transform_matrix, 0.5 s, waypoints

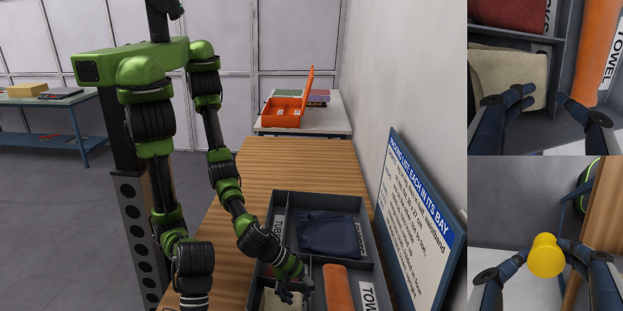R 301 -548 151, 0 0 -100, -22 97 0, 39, tips 0 -29 145, 12 25 146, -12 29 146. L 504 -281 80, 27 1 -96, 96 1 27, 30, tips 0 24 145, 12 -23 147, -12 -23 146. Base. Camera 510 -933 849, -24 87 -42, 97 25 -5
right matrix: -0.975 -0.223 0.001 0.301 -0.223 0.975 -0.003 -0.548 0.000 -0.004 -1.000 0.151; gripper: 0.039; thumb: 0.000 -0.029 0.145; index: 0.012 0.025 0.146; middle: -0.012 0.029 0.146
left matrix: -0.013 0.963 0.271 0.504 1.000 0.012 0.006 -0.281 0.002 0.271 -0.963 0.080; gripper: 0.030; thumb: 0.000 0.024 0.145; index: 0.012 -0.023 0.147; middle: -0.012 -0.023 0.146
base: 0.000 0.000 0.000

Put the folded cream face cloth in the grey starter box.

right matrix: -0.975 -0.223 0.001 0.301 -0.223 0.975 -0.004 -0.548 0.000 -0.004 -1.000 0.154; gripper: 0.024; thumb: 0.000 -0.010 0.140; index: 0.012 0.015 0.143; middle: -0.012 0.011 0.140
left matrix: -0.014 0.995 0.104 0.492 1.000 0.013 0.003 -0.282 0.002 0.104 -0.995 0.171; gripper: 0.031
